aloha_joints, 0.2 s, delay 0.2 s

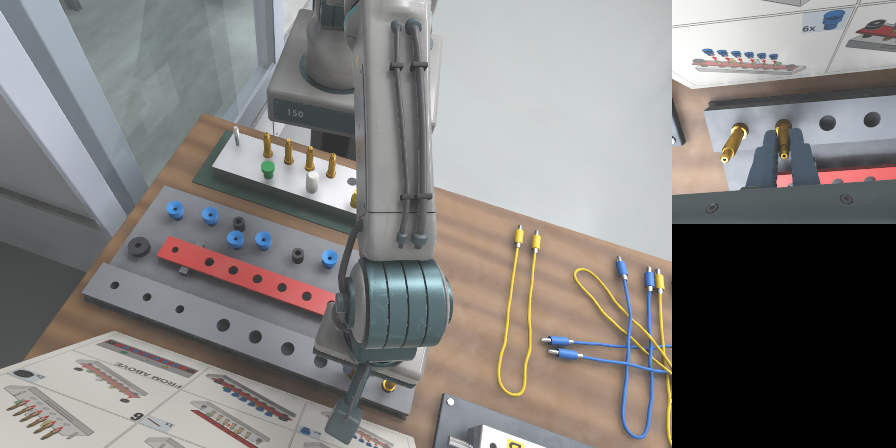R joints -10 46 4 70 -3 64 22, 677 132 53, 0 0 -100, -14 -99 0, 11. Torso joints 474. Camera 812 80 588, -53 -2 -85, -18 98 9
[-0.171, 0.806, 0.073, 1.218, -0.059, 1.122, 0.383, 0.10, 0.474]

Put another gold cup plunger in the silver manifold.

[-0.165, 0.631, 0.076, 1.404, -0.051, 1.110, 0.386, 0.00, 0.474]
